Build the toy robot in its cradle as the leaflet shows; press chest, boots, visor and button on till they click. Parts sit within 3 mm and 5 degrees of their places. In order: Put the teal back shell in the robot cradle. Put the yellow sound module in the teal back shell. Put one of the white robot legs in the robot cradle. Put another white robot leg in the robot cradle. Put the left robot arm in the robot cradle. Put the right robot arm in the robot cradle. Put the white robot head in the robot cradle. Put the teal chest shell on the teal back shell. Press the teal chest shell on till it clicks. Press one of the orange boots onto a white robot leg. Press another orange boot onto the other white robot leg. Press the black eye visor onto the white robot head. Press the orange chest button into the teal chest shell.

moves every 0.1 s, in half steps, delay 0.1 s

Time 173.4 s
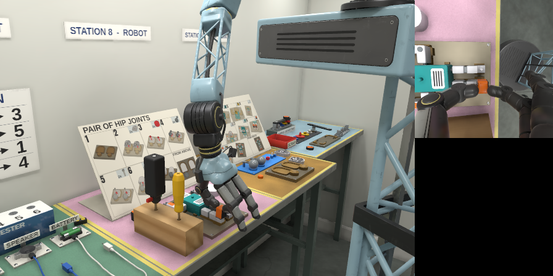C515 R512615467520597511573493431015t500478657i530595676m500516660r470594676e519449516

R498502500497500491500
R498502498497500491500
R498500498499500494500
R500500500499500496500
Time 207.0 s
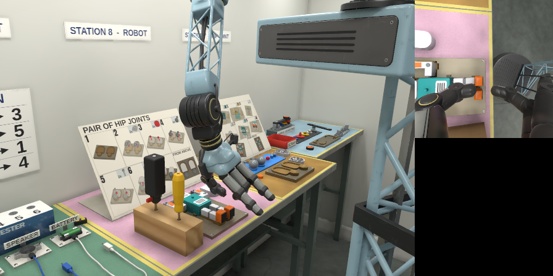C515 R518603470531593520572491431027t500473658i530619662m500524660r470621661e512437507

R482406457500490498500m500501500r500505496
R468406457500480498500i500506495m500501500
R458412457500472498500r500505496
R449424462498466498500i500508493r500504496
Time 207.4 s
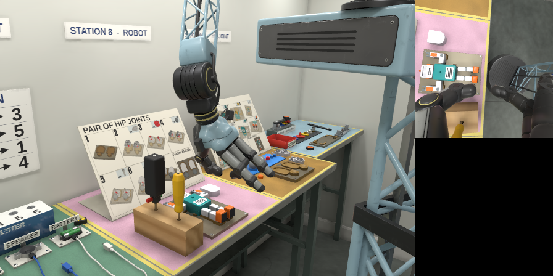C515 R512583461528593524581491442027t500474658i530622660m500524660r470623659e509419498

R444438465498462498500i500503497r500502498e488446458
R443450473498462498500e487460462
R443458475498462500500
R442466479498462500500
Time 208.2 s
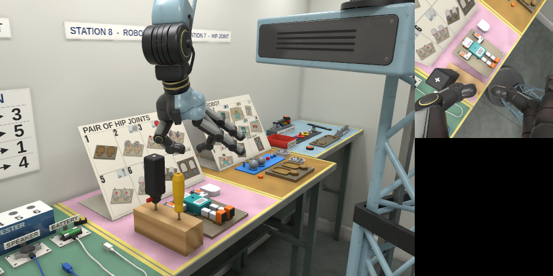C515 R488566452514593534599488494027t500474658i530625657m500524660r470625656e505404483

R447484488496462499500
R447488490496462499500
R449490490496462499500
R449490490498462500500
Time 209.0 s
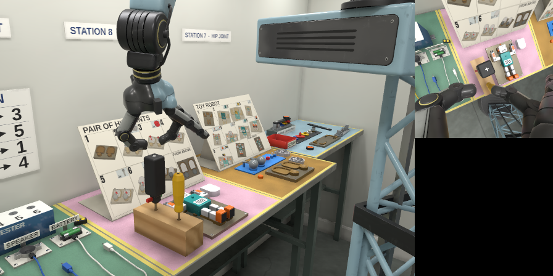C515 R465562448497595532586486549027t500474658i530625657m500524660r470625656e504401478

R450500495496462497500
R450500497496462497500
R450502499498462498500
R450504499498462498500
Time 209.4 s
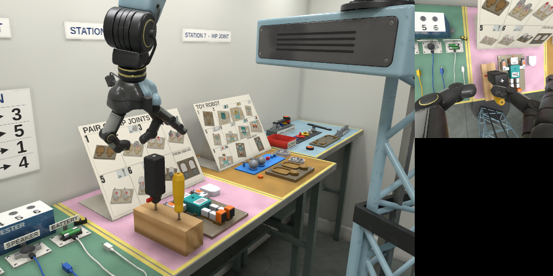C515 R454562447491595529568485572027t500474658i530625657m500524660r470625656e503402479

R452506499496462497500
R451506501496462497500
R451508501498462498500
R453510501499462496500
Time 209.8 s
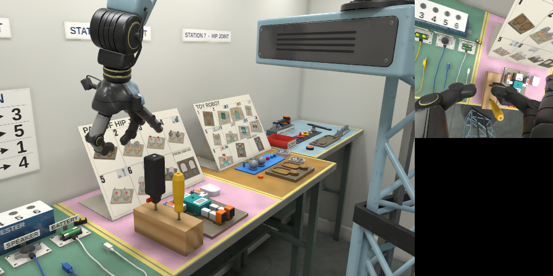C515 R444564447487596524544484588027t500474658i530625657m500524660r470625656e502405480

R451512501499462496500
R453514503499462496500
R455516503499464496500
R453518505499464496500
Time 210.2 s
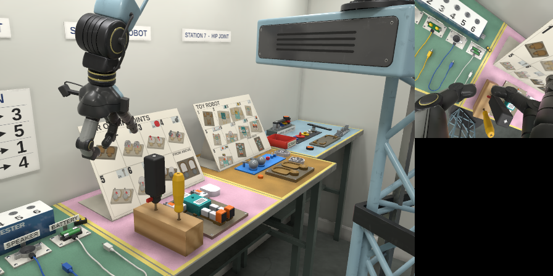C515 R433567448485597519517484597027t500474658i530625657m500524660r470625656e499410481

R455518505501462496500
R456522508501462496500
R456524508501462494500
R456526512503462494500
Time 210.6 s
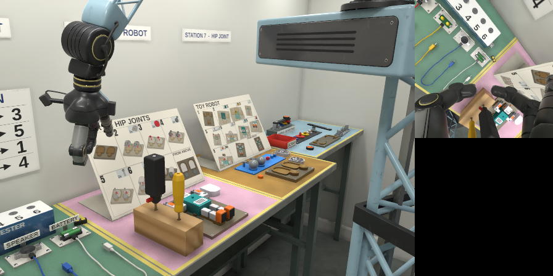C515 R424572449485598515488483598027t500474658i530625657m500524660r470625656e497418483

R458530512503462496500
R460534512503462496500
R461538514503464496500
R463542519505464497500
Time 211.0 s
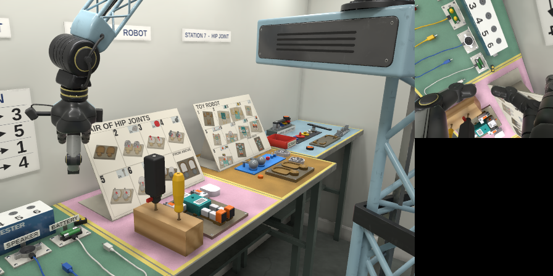C515 R415579452485598512461483590027t500474658i530625657m500524660r470625656e493428485

R467548521505462497500
R472558526505462497500
R477568533505464497500
R487576536507470497500
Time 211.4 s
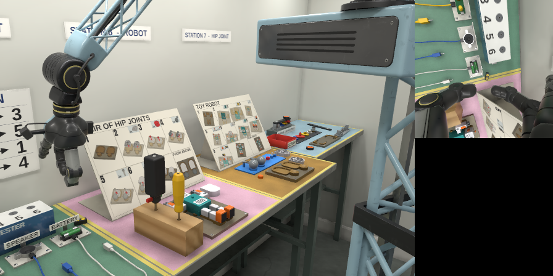C515 R408591457486598511436482575027t500474658i530625657m500524660r470625656e491442487

R496578538504476499500
R507570535504482501500
R513560534502488500500
R516548527
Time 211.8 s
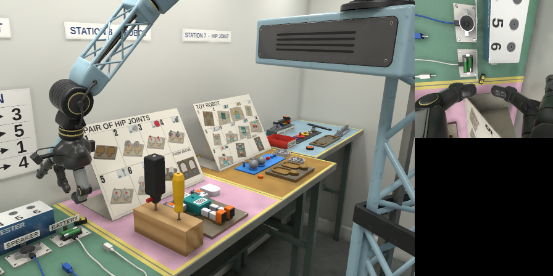C515 R409606465486598512426481565027t500474658i530625657m500524660r470625657e490454489

R515538520502498502500
R510524514
R507516507
R503508505500500500500
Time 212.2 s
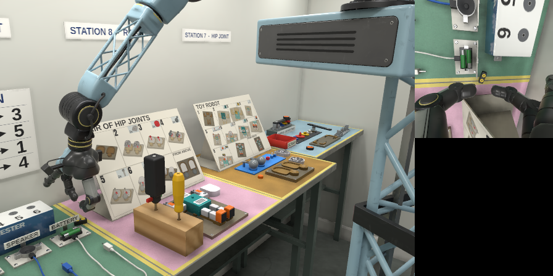C515 R411612468485598512425480564027t500474658i530625657m500524660r470625657e491458490

hold
hold
hold
R502508500
R502518502
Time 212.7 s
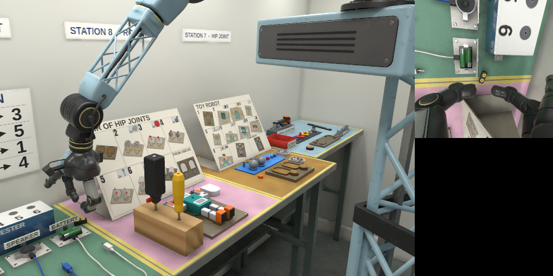C515 R411613469485598512425481564027t500474658i530625657m500524660r470625657e491458491

R501530508
R500536512
R502540512
R501534510500500500500
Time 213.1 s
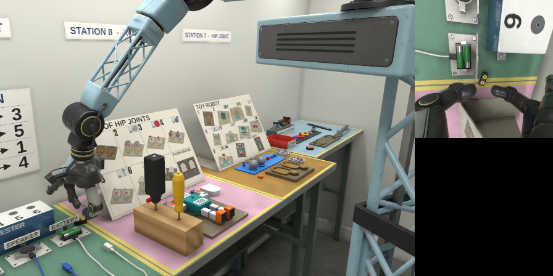C515 R411621471485598512425481564027t500474658i530625657m500524660r470625657e490465491

R501530504
R500524502
R500518500
R500512502
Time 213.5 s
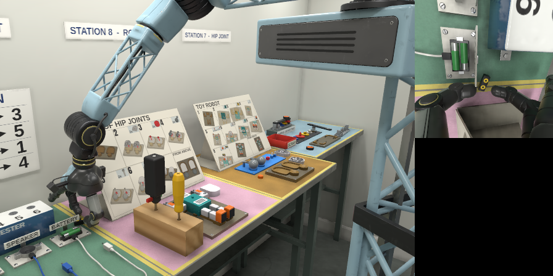C515 R411626471486598512425481564027t500474658i530625657m500524660r470625657e490470490

hold
R502500500
hold
hold
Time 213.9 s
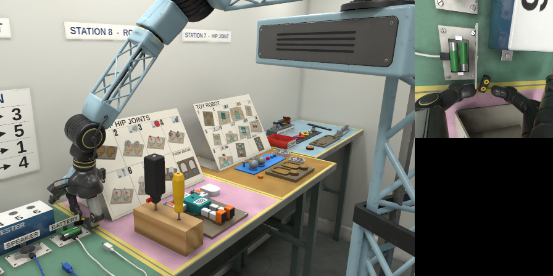C515 R411627472485598512425481564027t500474658i530625657m500524660r470625657e490470490

Rt500502500m500499500
Rt500505500m500495500
hold
Rt500504500m500495500
Rt500503500m500495500
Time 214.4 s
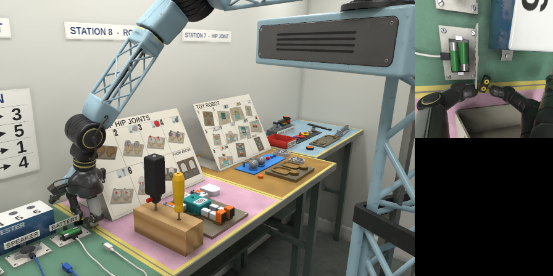C515 R411627472485598512425481564018t500478658i530625657m500520660r470625657e490470490

Rt500503500m500495500
Rt500503500m500495500
Rt500504500m500495500
Rt500504500m500495500
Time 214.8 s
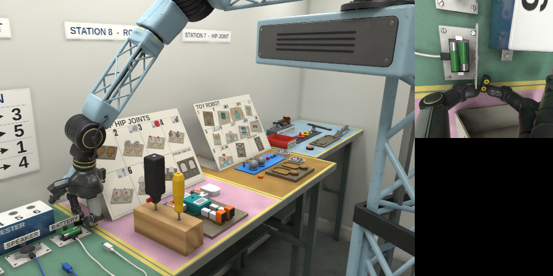C515 R411627472485598512425481564010t500481658i530625657m500515660r470625657e490470490

Rt500500499m500499499r500499501
Rt500501498i500496503m500496497r500496504
Rt500503497i500493506m500493495r500493506
Ri500492506r500493506
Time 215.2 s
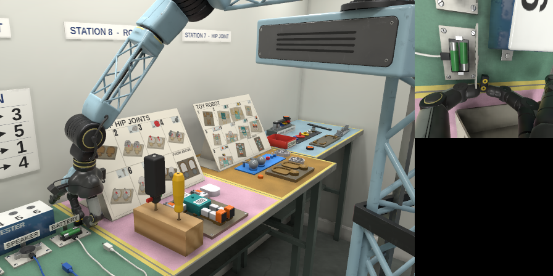C515 R411627472485598512425481564008t500481657i530621660m500512659r470622660e490470490

Rt500504498i500492506m500494498r500492506
Ri500492506r500492506
Ri500492505r500492506
Rt500505498i500492505m500494497r500492505
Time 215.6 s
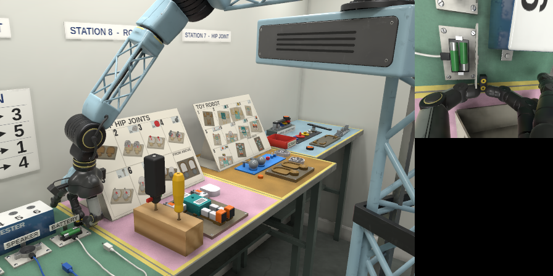C515 R411627472485598512425481564007t500482657i530612667m500512659r470612667e490470490

R500498500i500492505m500493497r500492505
R500488500i500492505r500493504
R500474500i500492505r500492504
R500456502i500491504
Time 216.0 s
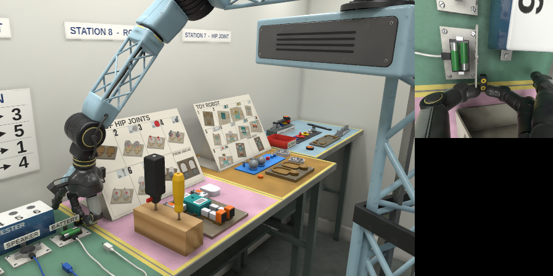C515 R411624472485598512425481564007t500482658i530602673m500512660r470603672e490468490

R500446500i500493503r500494503
R498446498r500494503
R497454491
R489458478
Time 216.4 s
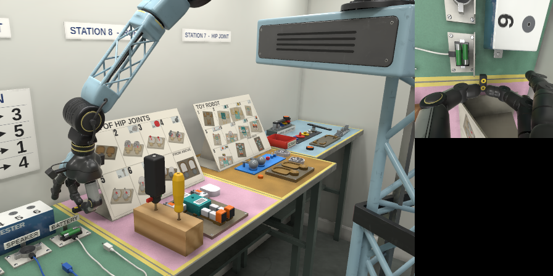C515 R411613471485598512425480564007t500482658i530595676m500512660r470596676e492459492

R483456465
R479442452
R480428444
R490422446498498500500
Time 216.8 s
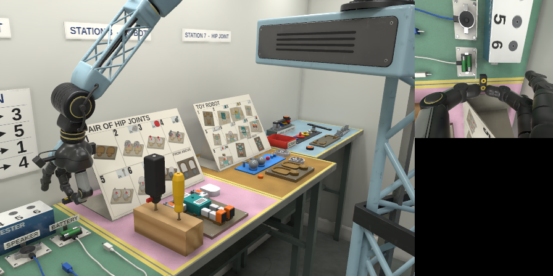C515 R407601462485598512425481564007t500482658i530595676m500512660r470595676e489451488

R503426456498500500500
R515436470498506502500
R525446481498512502500
R529458492498520500500
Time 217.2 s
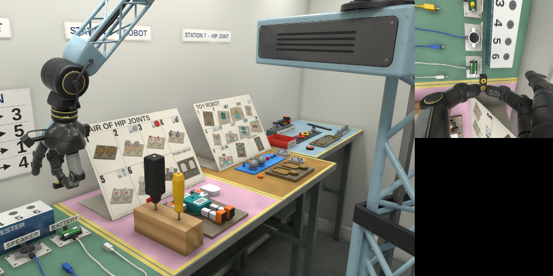C515 R409587454484598512428480567007t500482658i530595676m500512660r470595676e491438487

R531466498498528500500
R532474503498534500500
R534478505498538500500
R533484507498538500500
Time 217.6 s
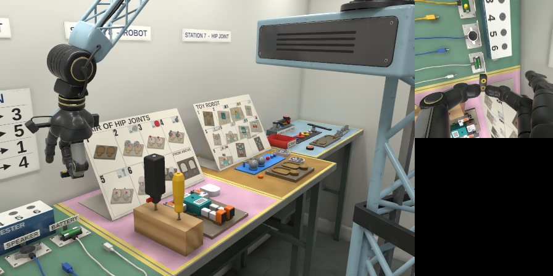C515 R416581454486598514446481582007t500482658i530595676m500512660r470595676e494431487

R531486509498538500500
R531488511500538500500
R529490512500538500500
R529492512500538500500
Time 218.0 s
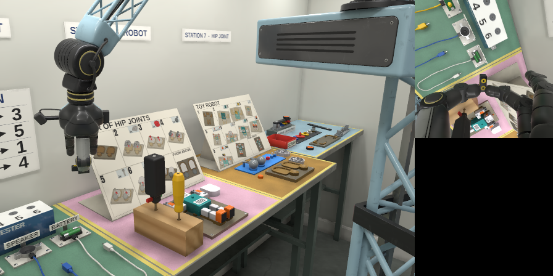C515 R423579456490598517472481594007t500482658i530595676m500512660r470595676e495426486

R529494512500538500500
R529494512500538498500
R529494512500538498500
R528496514500538500500
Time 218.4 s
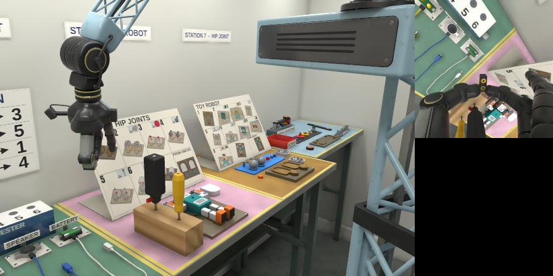C515 R429577459495598519500481598007t500482658i530595676m500512660r470595676e497423486

R528498516500540500500
R528498516500540500500
R528498514500538500500
R528500514500538498500
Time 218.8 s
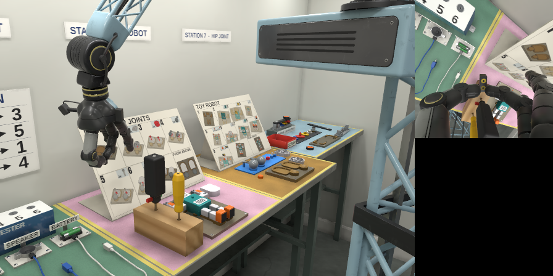C515 R435577462500598519529482594007t500482658i530595676m500512660r470595676e498421487

R526500516498538498500
R526500516498538500500
R526502516500538500500e506488501
R528502516500538498500e504492501
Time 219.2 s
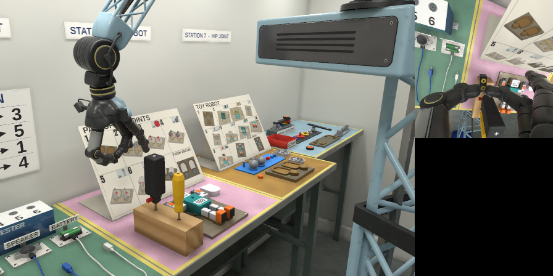C515 R441577466505598518554482582007t500482658i530595676m500512660r470595676e500420488

R526502516500538498500e507496507
R526504518500538500500
R527504520500538500500
R528504518500538498500
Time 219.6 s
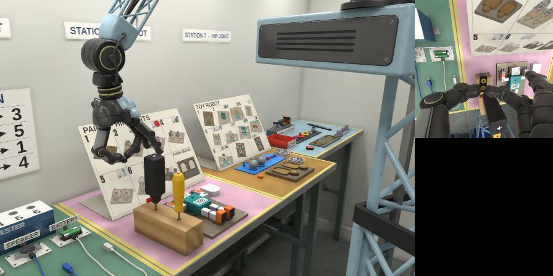C515 R447578469510598515575482563007t500482658i530595676m500512660r470595676e502419490

R528506518500538498500
R527508520498538500500
R527508520498538500500
R529506521500538500500
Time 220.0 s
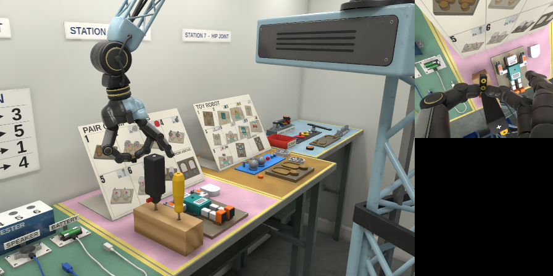C515 R453580473515598511590482539007t500482658i530595676m500512660r470595676e505419493

R528508518500538498500
R527510520498538498500
R529512523498538500500
R529512524498538500500
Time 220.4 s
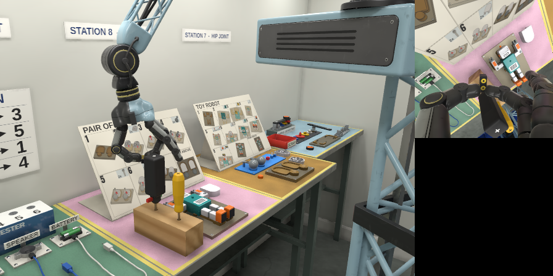C515 R459582477517598506598482512007t500482658i530595676m500512660r470595676e508419497

R527512522500538500500
R527514522500538500500
R529514523498538500500
R533516525498538500500
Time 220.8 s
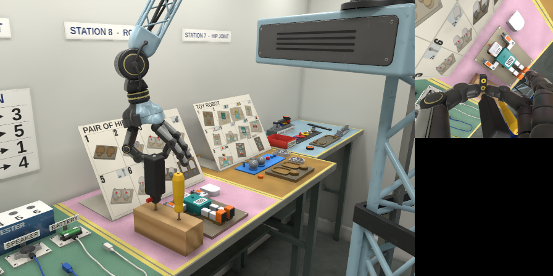C515 R465585482518598500597482484007t500482658i530595676m500512660r470595676e512420501

R530520527498538502500
R531524525498538502500e518506517
R532526529498538500500e516510516
R532530529500536500500e519516523
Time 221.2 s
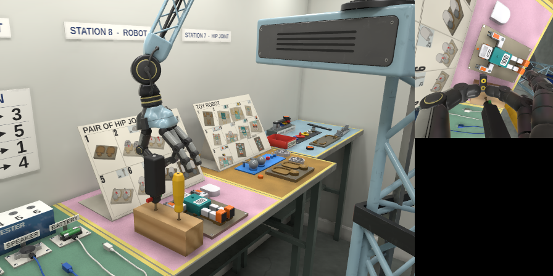C515 R471590487517598494589482458007t500482658i530595676m500512660r470595676e516422505

R532536531500532500500e520522527
R531548533498526502500e516532527
R527556534498520502500e514542526
R520560531500512502500
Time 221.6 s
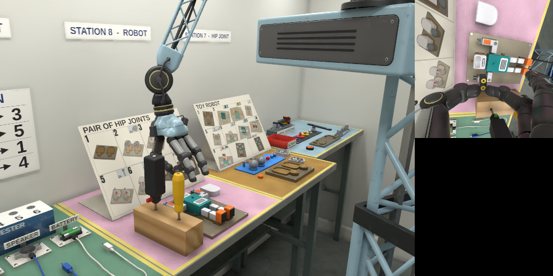C515 R478600494515598489578482441007t500482658i530595676m500512660r470595676e520429511

R512560526
R504554517
R501544508500500500500
R499530504
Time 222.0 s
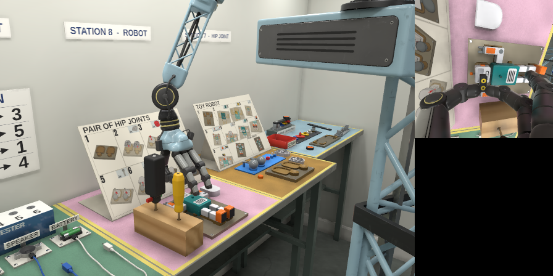C515 R479611498514598489577482439007t500482658i530595676m500512660r470595676e520440514

R500520500
hold
R500502498
hold
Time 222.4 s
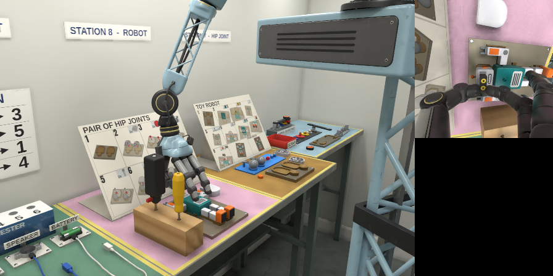C515 R479614498514598489577482439007t500482658i530595676m500512660r470595676e519442514

hold
R502506500502502500500
R502512500
R502512498502502500500
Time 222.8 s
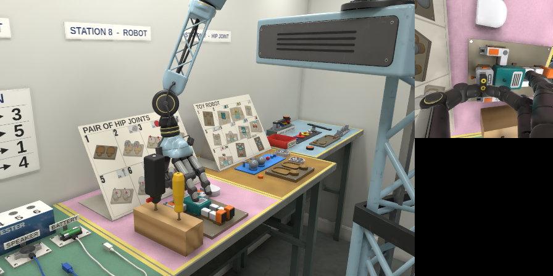C515 R479615498514599490577483438007t500482658i530595676m500512660r470595676e518443513

R502508500
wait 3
R500500500
R500502500
R500504500
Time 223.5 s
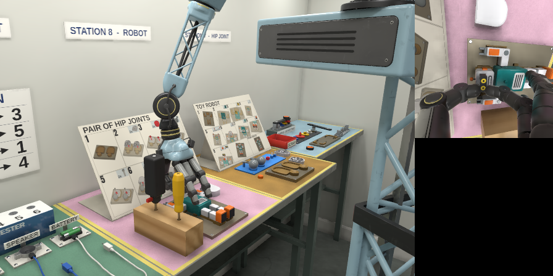C515 R480616498514599490576483438007t500482658i530595676m500512660r470595676e517443513

R500506500
R500506498500500502500
R500506498
R500504500
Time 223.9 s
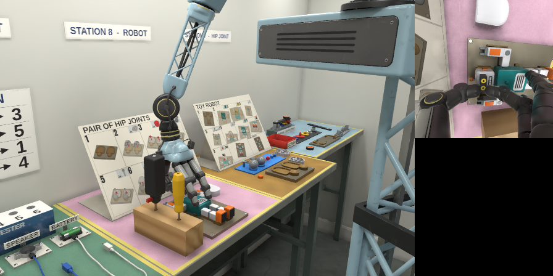C515 R479618498513599490577484438007t500482658i530595676m500512660r470595676e517444513

R500500500
hold
hold
hold
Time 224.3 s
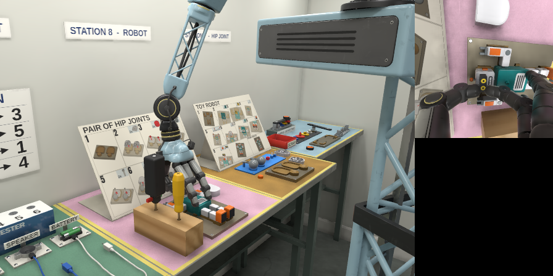C515 R479617498513599490577484438007t500482658i530595676m500512660r470595676e517444513

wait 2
Rt500506497i500501500m500491495r500501499
R500502500t500510495i500503499m500485491r500504498
R500506500t500513493i500502499m500481488r500503499
R502508500i500499500r500501500
R502510500t500513493i500498501m500480488r500498501
R502514498
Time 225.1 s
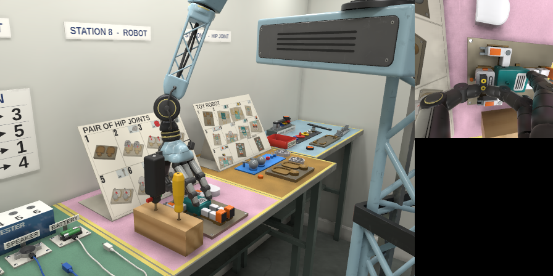C515 R479618498513599490577484438007t500482658i530596675m500512659r470597675e517444513

R502516498i500499501
R502518498
R502518498
R505522497
